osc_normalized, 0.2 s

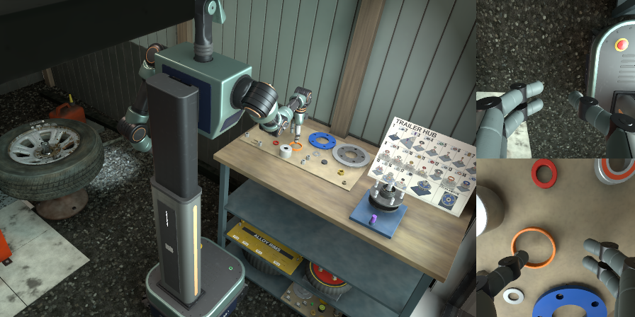R 607 -136 899, 0 0 -100, 79 62 0, 65, tips 0 -41 145, 12 41 147, -12 40 147. L 105 331 593, -2 12 -99, -8 -99 -12, 30, tips 0 24 145, 12 -23 147, -12 -23 147. Base. Camera -920 -856 2028, 65 45 -62, 61 -79 6

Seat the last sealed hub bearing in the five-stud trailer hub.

[0.000, -0.003, 0.000, 0.000, 0.000, 0.000, -0.03, 0.000, 0.000, 0.000, 0.000, 0.000, 0.000, 0.000, 0.000, 0.000, 0.000, -0.003, 0.002, 0.000, 0.000, 0.000, 0.53, 0.000, 0.000, 0.000, 0.000, 0.000, 0.000, 0.000, 0.000, 0.000, 0.000, 0.009, 0.000]
